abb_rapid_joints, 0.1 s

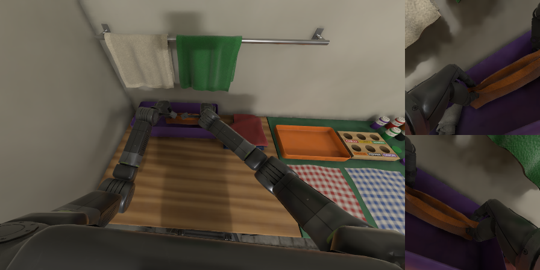R joints 46 0 -55 66 -8 -55 62, 627 55 858, 33 12 -94, 94 1 34, 3, tips 15 32 125, 22 51 126, 6 51 126, -13 48 122, -28 86 110. L joints 26 14 -9 84 14 -50 10, 628 237 859, 34 -10 -94, -94 -2 -34, 3, tips 15 -33 125, 20 -50 125, 8 -51 126, -12 -47 122, -28 -49 109. Torso joints 334. Base. Head 5 52. Camera 75 8 1418, 60 5 -80, 9 -100 0
T_ROB_R: MoveAbsJ [46.2,-0.3,-54.8,66.2,-7.7,-55.4,61.7], vmax, fine, tool0;
T_ROB_R: g_MoveTo 3.3;
T_ROB_R: Set_thumb [15.5,32.2,124.7];
T_ROB_R: Set_index [22.3,50.5,125.6];
T_ROB_R: Set_middle [5.6,50.5,125.5];
T_ROB_R: Set_ring [-12.6,47.8,122.1];
T_ROB_R: Set_little [-27.8,85.6,109.7];
T_ROB_L: MoveAbsJ [26.3,13.9,-8.6,83.7,14.3,-49.9,9.9], vmax, fine, tool0;
T_ROB_L: g_MoveTo 2.6;
T_ROB_L: Set_thumb [15.2,-32.9,124.8];
T_ROB_L: Set_index [20.4,-50.1,125.4];
T_ROB_L: Set_middle [8.1,-50.9,126.2];
T_ROB_L: Set_ring [-12.2,-47.2,121.9];
T_ROB_L: Set_little [-27.8,-49.2,108.8];
Set_torso [334.4];
Set_base [0.0,0.0,0.0];
Set_head [5.0,51.9];

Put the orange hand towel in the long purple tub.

T_ROB_R: MoveAbsJ [46.7,-0.8,-54.4,65.5,-2.5,-58.3,58.8], vmax, fine, tool0;
T_ROB_R: g_MoveTo 0.0;
T_ROB_R: Set_thumb [19.1,68.5,107.0];
T_ROB_R: Set_index [18.6,31.5,116.0];
T_ROB_R: Set_middle [4.9,40.6,119.5];
T_ROB_R: Set_ring [-12.5,47.2,121.8];
T_ROB_L: MoveAbsJ [27.0,14.3,-9.1,83.2,15.4,-54.7,9.9], vmax, fine, tool0;
T_ROB_L: g_MoveTo 0.0;
T_ROB_L: Set_thumb [19.6,-70.7,106.6];
T_ROB_L: Set_index [19.3,-31.1,115.8];
T_ROB_L: Set_middle [5.0,-38.9,119.2];
T_ROB_L: Set_ring [-12.2,-47.7,121.8];
T_ROB_L: Set_little [-27.7,-49.0,108.7];
